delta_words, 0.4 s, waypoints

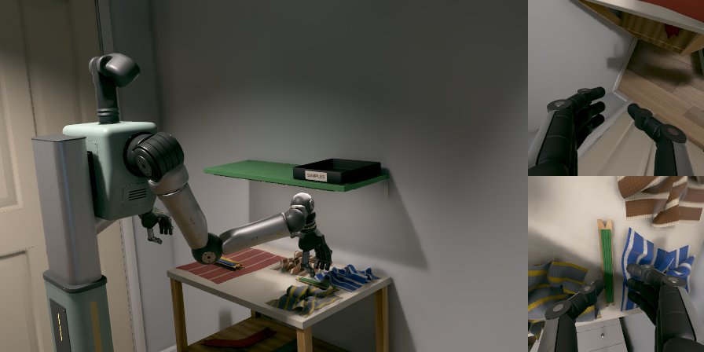R 138 641 1746, 17 98 12, 67 -20 71, 33, tips 0 -26 144, 23 24 146, 0 24 146, -23 24 146. L -449 607 2137, 25 85 46, -40 53 -75, 32, tips 0 26 144, 23 -24 147, 0 -23 146, -23 -24 147. Base. Camera 701, -1 18 98, 100 6 0

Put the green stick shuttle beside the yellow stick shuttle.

R right 2 down 14 near 1 tipnear 6 cw 2 tipleft 9 close 1t500500500i500500500m500500500r500500500 L right 0t500500500i500500500m500501500r500500500 B500500500
